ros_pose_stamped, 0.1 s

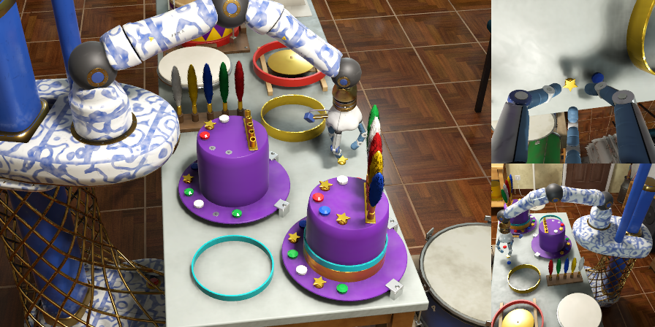R 630 215 58, 2 13 -99, 27 95 13, 43, tips 0 -29 147, 25 14 146, -25 14 147. Base. Camera 685 -1323 1260, -16 75 -64, 98 19 -2
pose: {position: {x: 0.6298, y: 0.2149, z: 0.0579}, orientation: {x: 0.138, y: 0.988, z: 0.065, w: 0.002}}
gripper: {position: 0.0425}
thumb: {thumb_x: 0.0000, thumb_y: -0.0295, thumb_z: 0.1465}
index: {index_x: 0.0254, index_y: 0.0144, index_z: 0.1465}
middle: {middle_x: -0.0253, middle_y: 0.0145, middle_z: 0.1466}
base: {forward: 0.0000, left: 0.0000, turn_left: 0.000}

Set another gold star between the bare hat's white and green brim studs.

pose: {position: {x: 0.6312, y: 0.2155, z: 0.0543}, orientation: {x: 0.139, y: 0.988, z: 0.066, w: 0.006}}
gripper: {position: 0.0424}
thumb: {thumb_x: 0.0000, thumb_y: -0.0303, thumb_z: 0.1466}
index: {index_x: 0.0253, index_y: 0.0143, index_z: 0.1465}
middle: {middle_x: -0.0252, middle_y: 0.0144, middle_z: 0.1467}
base: {forward: 0.0000, left: 0.0002, turn_left: 0.000}
